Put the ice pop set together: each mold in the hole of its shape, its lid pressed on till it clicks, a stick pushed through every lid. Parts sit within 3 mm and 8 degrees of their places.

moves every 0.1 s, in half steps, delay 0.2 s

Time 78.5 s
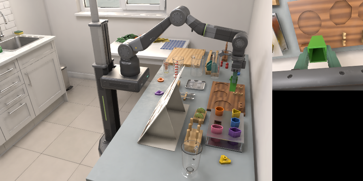C530 R627670553500600500538500592036e556586609

R445486406498498500500
R443488408
R440488410500498500500
R440492410
R438496410
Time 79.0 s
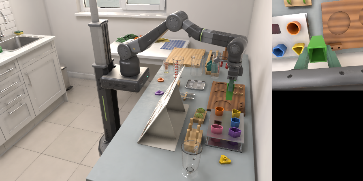C530 R611667524500600501536499593036e549591592

R436508414498498500500
R438518422
R448530436
R460538452
R474536470500498500500
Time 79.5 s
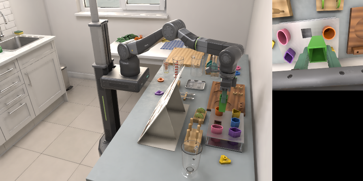C530 R595671502500600501535499593036e543599578

R484530484
R492516494
hold
hold
hold
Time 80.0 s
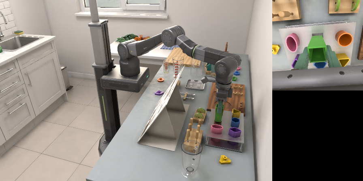C530 R591678496500600501535499594036e542604574

hold
hold
R500496506
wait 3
R500512504
R500524504
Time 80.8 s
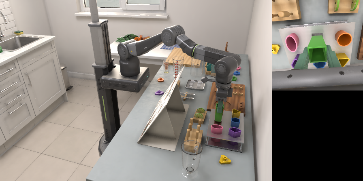C530 R592677497500600501535499594036e542604574

R500536504
R498540504
R498544502498500500500
R498544502
R498538504
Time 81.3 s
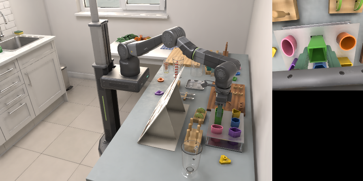C530 R592686497500600501535499594036e543607574

R500526504
R500516502
R498510502
R498504502
hold
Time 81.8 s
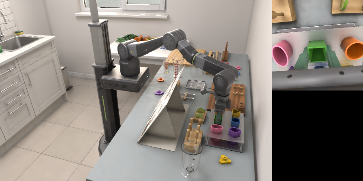C530 R592694497500600500535500594036e544609573

hold
R498500504500500500514
hold
hold
hold
hold
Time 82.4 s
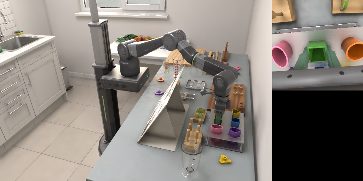C530 R592695497500600500535500594046e544610573

hold
R500486502
R500466502
R506446516
R516438538498502500500
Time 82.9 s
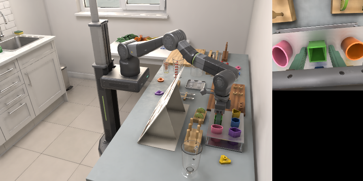C530 R592692497500600500535500594050e544608573

R530446562498504498500
R540468584498508498500
R547486596496508498500
R549494600496508496500
R549496600498508496500
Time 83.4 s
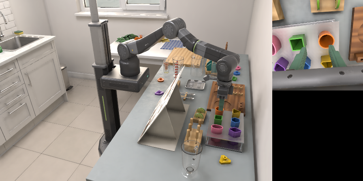C530 R601682514502600498539501592050e546593585

R549498600498508496500
R549500600498508496500
R549500600496508496500
R549500600496508498500
R549498600498508496500
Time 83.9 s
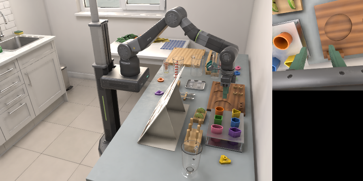C530 R615682541505600494546503589050e550583602

R547500600498508496500
R547500600498508496500
R549500600498508496500
R549500598498508496500
R549500598498508496500
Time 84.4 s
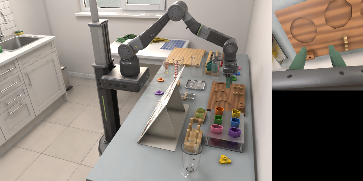C530 R628682569508599491553503585050e555580617

R549500598498508496500
R549500598498508496500
R549500598498508494500
R547500598498508494500
R547500598498508496500
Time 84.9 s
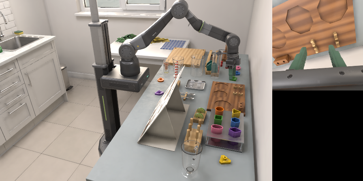C530 R642683596511599488560503580050e560581633

R549500598498508496500
R549502598498508496500
R547500598498508494500
R547500596498508494500
R547504596498506494500
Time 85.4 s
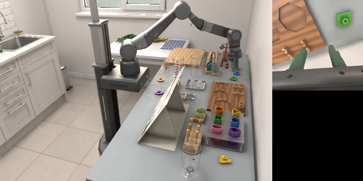C530 R656683623513598485566503575050e565587648

R547516594498506496500
R545528592500508496500
R544540586500508494500
R538544576498506494500
R530544562498504496500
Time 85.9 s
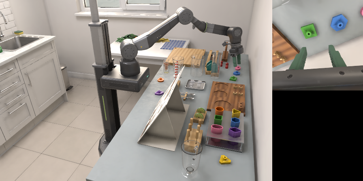C530 R669689648516597482572501570050e572601662

R522540546
R514534528500502498500
R506524512
hold
R498498500
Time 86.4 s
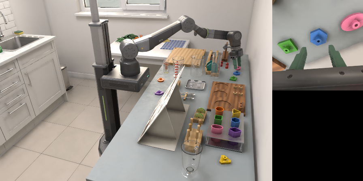C530 R675700660517597481573501568050e577615669

hold
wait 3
R496498496
R496498494
hold
hold
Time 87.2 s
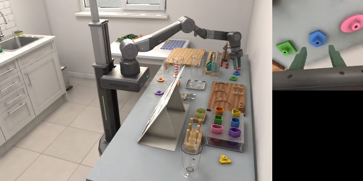C530 R675700660517597481573500568050e577615669

R498502500500502500481
R500510500
R500516500502502500500
R498520500
R498524498500500498500
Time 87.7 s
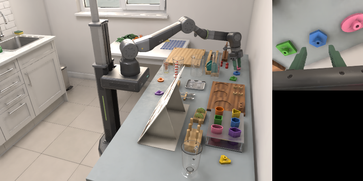C530 R675702659517597481574500567047e577617669

R498528498
R498522500
R496512500
R496504500
hold
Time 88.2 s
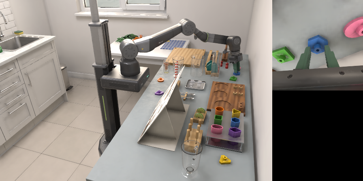C530 R676709660518597481574500567031e578620669

hold
hold
R498498498500500500469
hold
hold
hold
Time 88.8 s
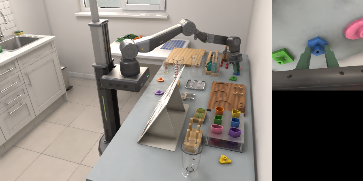C530 R675709660517597481574500567025e578621669

hold
hold
R496484498
R496464498
R492444486
R486430468
